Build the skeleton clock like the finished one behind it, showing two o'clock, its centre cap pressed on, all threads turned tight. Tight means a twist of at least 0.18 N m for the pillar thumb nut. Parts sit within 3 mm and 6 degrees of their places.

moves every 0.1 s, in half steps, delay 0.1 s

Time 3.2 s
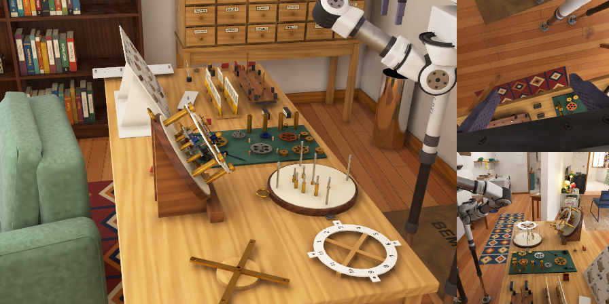C528 R640624715499600500515500401110e580602661

R450500480500490500460
R424500469501484499460e480500414
R411502462500480500460e482496394
R401502458500476500460e492490381
R399502458500476500460e493506394
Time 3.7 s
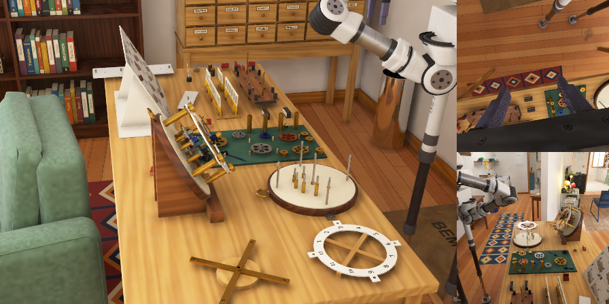C528 R625624708500600500527500404070e576603646

R396502458500476500460e502502397
R396504458500474500464e509500404
R396504456499472501500e514500411
R396506456499472501500e521494417
R394508457499472501500e521496426
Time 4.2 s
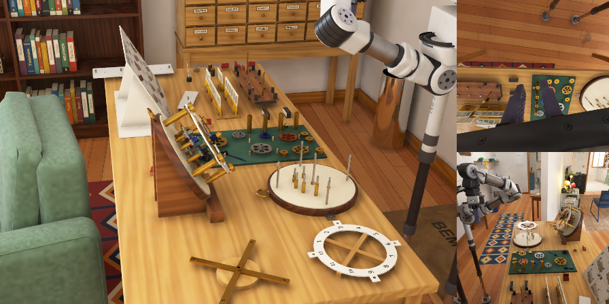C528 R598625697500600500549500413024e577604620

R396508458501472501500
R397510457501470501500
R397512457500470500500e517500456
R397512457499468501500e526484458
R397514457500466503500e519488468
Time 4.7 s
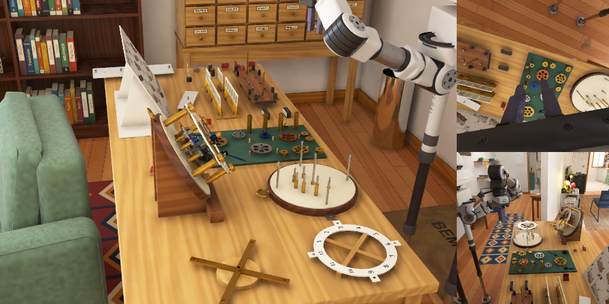C528 R571627685501600500570500428024e581605604

R397518457500464503500
R397522457500464500500
R399524458500462500500
R400526460499458501500
R400532460500456503500
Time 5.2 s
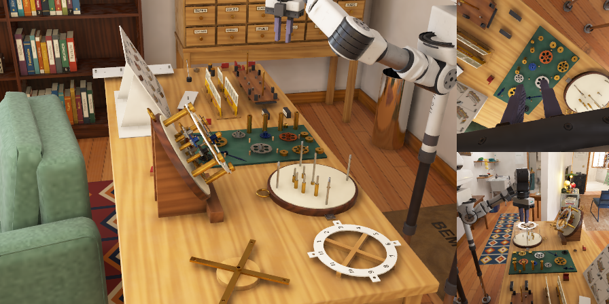C528 R545633673500600500589500455024e584605599

R402536461500454503500
R404544461501452501500
R407548464500450500500
R410556464499446501500
R414564468499442501500
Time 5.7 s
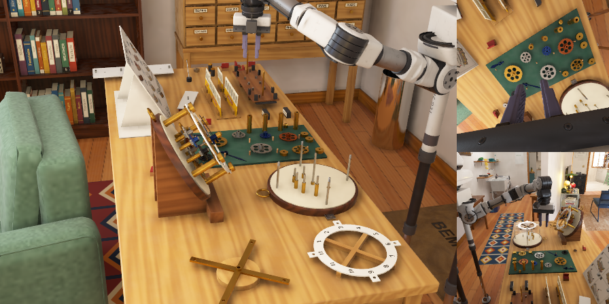C528 R518645662500600500600500501024e580611601

R423574471500440503500
R430582475501438501500
R440592479501438501500
R449598481500442500500
R460602487499458501500
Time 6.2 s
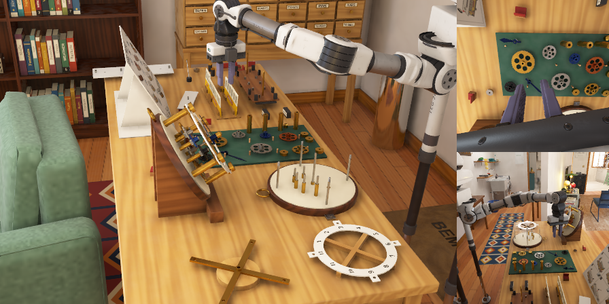C528 R503664655500600500588500548024e576618604

R469606489500476503500
R477606492
R484602493500498500500
R491590497
R496576499
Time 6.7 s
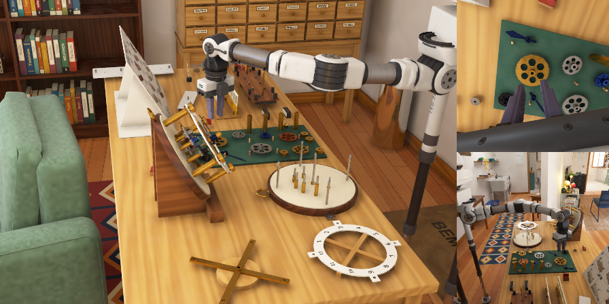C528 R496691652500600500579500561024e573631605

R497556500
R499540499
R500522500
hold
hold
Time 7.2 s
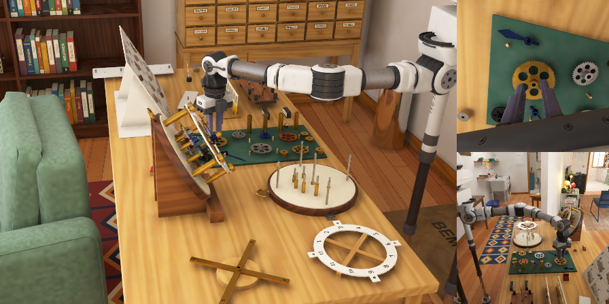C528 R496702652500600500579500561024e572638606

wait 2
R503504497
R506512494
R504522496
R501528499
R500528500
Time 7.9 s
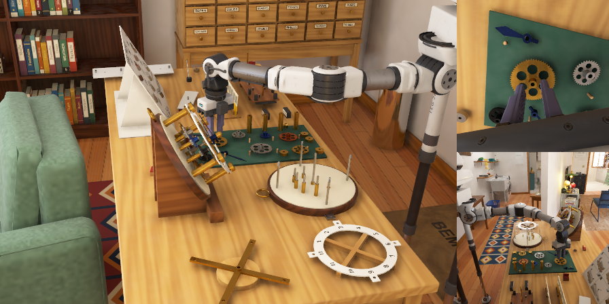C528 R496704651500600500579500561024e573639604

R499524499
R499514499
hold
hold
R500498500500500500475
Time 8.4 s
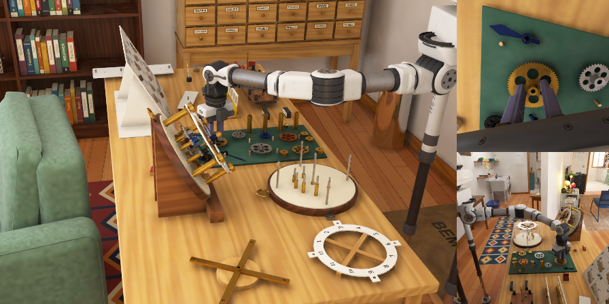C528 R496709651500600500579500561024e573642605

hold
R500500500
hold
hold
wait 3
R501480499
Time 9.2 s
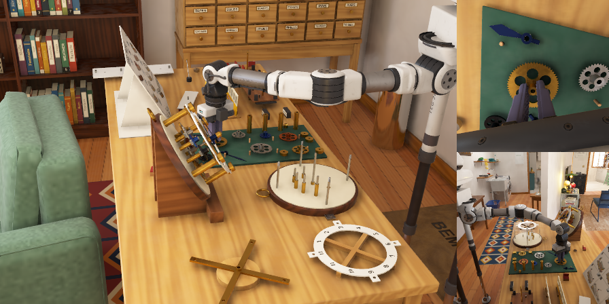C528 R496709651500600500579500561013e573642605

R507456496
R521434481500502500500
R540430467501504499500
R560440449501506499500
R572454436500506500500
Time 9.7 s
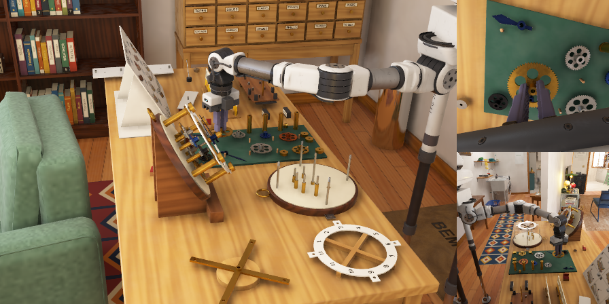C528 R502696647500600500580500560013e576635598

R580466430500506500500
R582470429500506497500
R583476427500506497500e572488416
R583476427500506497500e575492422
R583474427501506499500
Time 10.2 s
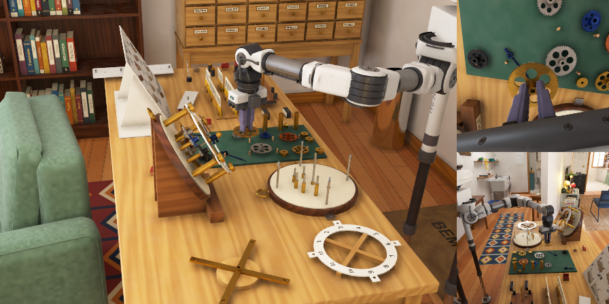C528 R525687627499600500584501555013e596629571

R582474429501506499500
R582476429499508499500
R582474429499508499500
R585474429499506499500
R583474427501506499500
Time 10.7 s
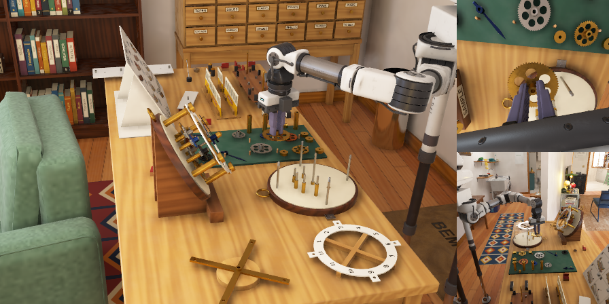C528 R544681611499600500586501550013e614626559

R582474429501506499500
R582474429501506499500
R582476429499506499500
R582482429500506500500
R580500430500506500500
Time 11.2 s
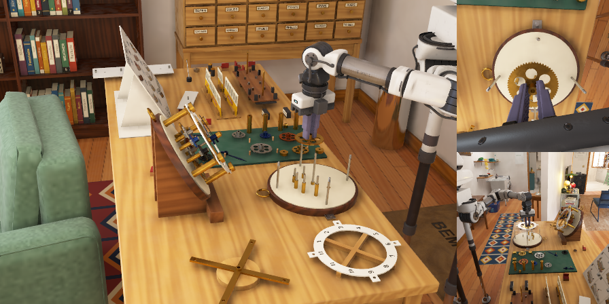C528 R565675593499600500589501545013e641624549

R574524435500506500500
R550558454499506499500
R525582477
R510584493
R504572498
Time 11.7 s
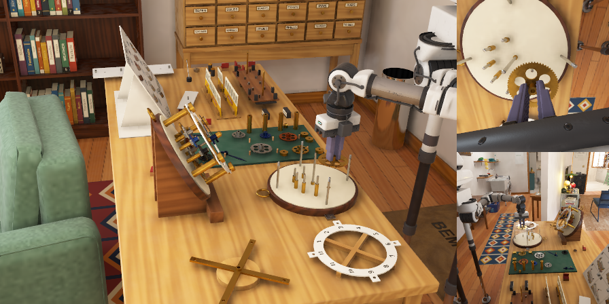C528 R579687581500600499591500542013e661631546

R500552500e500536497
R499536499e499526499
R500518500
R500506500
hold
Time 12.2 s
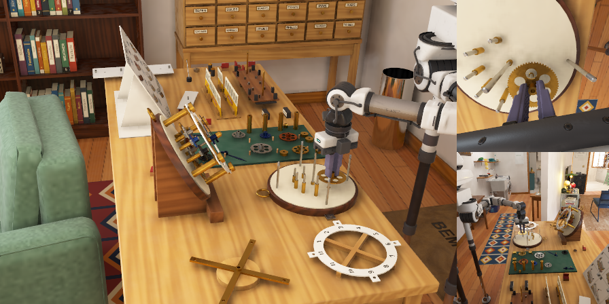C528 R579697581500600499591501542013e662639546

hold
R497500503500508500500
R494500506500516500500
R493500504500514500500
R496502502
R500506500
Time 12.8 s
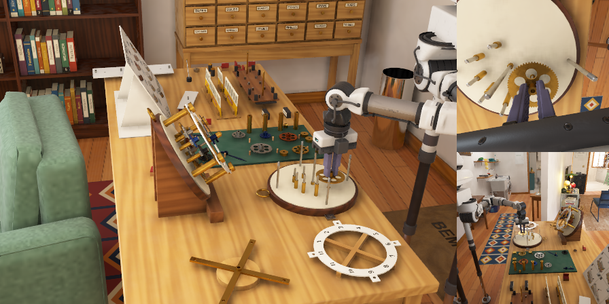C528 R578698582500600499594501534013e660639546

R501512501
R500518500
R500524500
R500526500
R500524500
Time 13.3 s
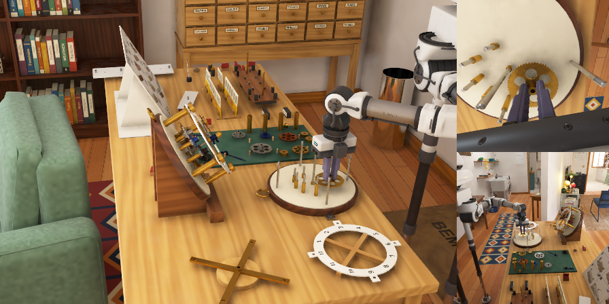C528 R578702582500600499594501534013e660641546

R500516500
hold
hold
R500502500503500500512
hold
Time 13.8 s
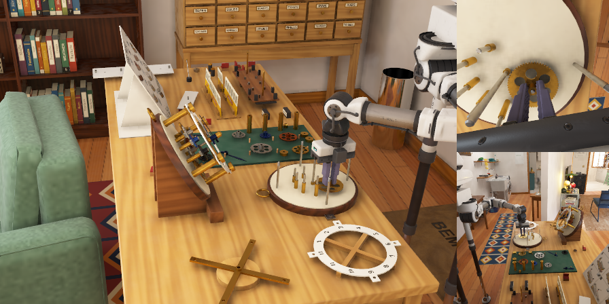C528 R578705582500600499594501534013e660642546

R500502500500500500500
hold
hold
hold
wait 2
R500478500
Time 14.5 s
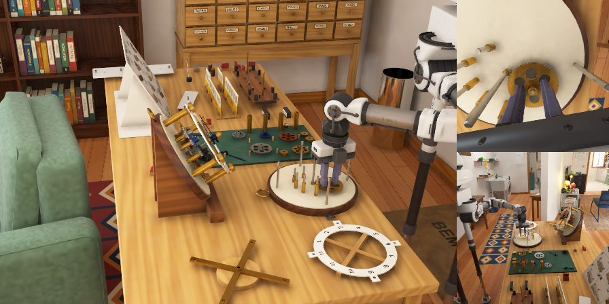C528 R578705582500600500594500534025e660642546

R500452500
R500424500
R499408501
R490398507
R479402519
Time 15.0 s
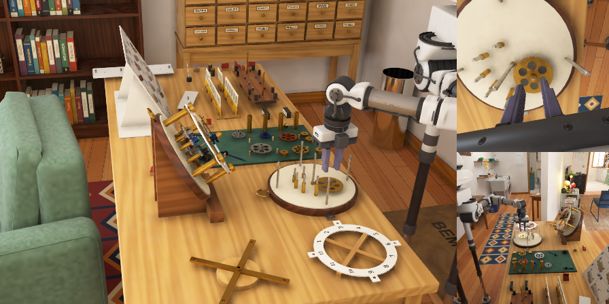C528 R578688582499600500594501534025e660632546

R456436541
R433476561500498500500
R422512572
R425530575500498500500
R428538578
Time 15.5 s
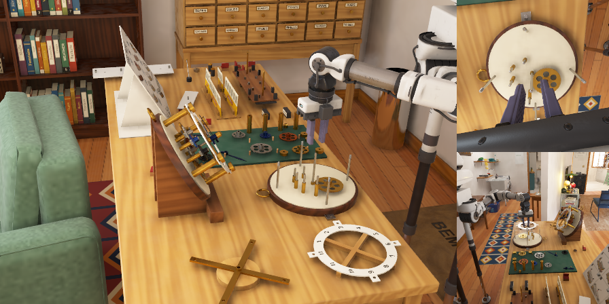C528 R565678593500600500594500535025e643626548

R431540581500498500500e397520529
R435542582
R440540586501498501500
R445538589
R450538590501498501500
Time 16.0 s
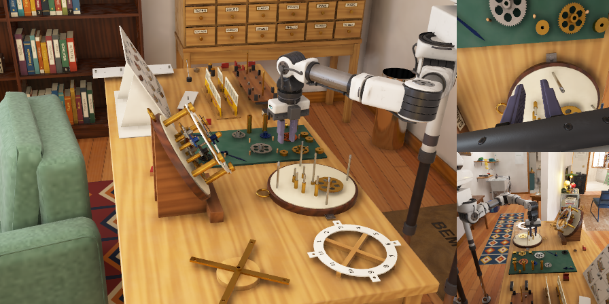C528 R548688614500600500593500536025e617630556

R451538589
R457538586500498500500
R465534574
R473530560
R482526536
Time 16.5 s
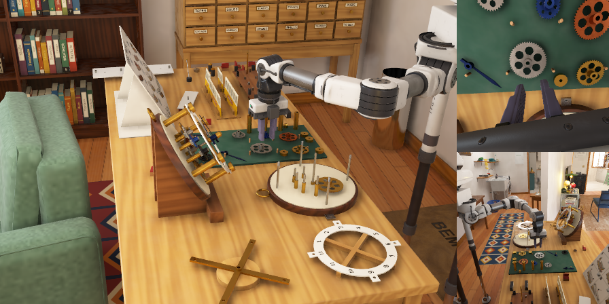C528 R536698636500600500593500538025e596635570

R491524519
R497514506
hold
hold
R500500500
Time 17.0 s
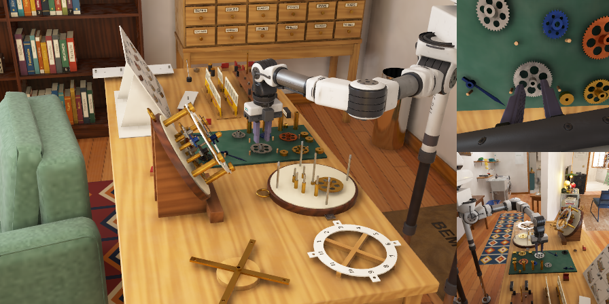C528 R533703641500600500593500538025e592637574

R500502500
R500514500
R500526500
R500530500
R500524500
R500514500
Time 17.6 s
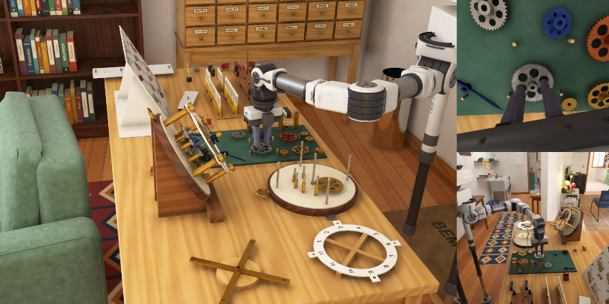C528 R533707641500600500593500538025e592639574

hold
hold
R500500500500500500475
hold
hold
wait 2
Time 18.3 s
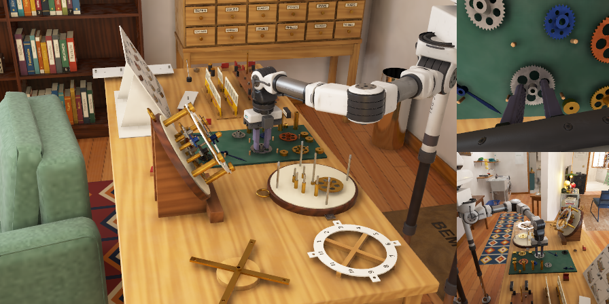C528 R533709641500600500593500538020e592640574

hold
hold
hold
R500478500
R501454499
R507428490500498500500
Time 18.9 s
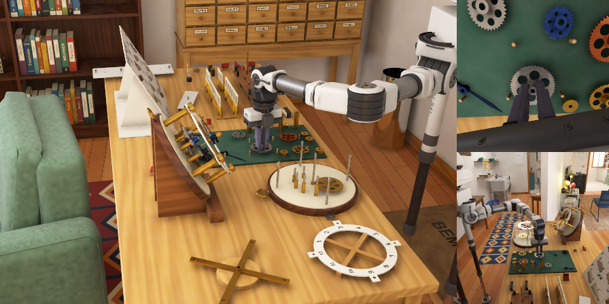C528 R533706641500600500593500538012e592639574

R514416477500496500500
R529420453500494500500
R542434433500492500500e561470451
R552452417500490500500e574486443
R553468410499490499500e582490443
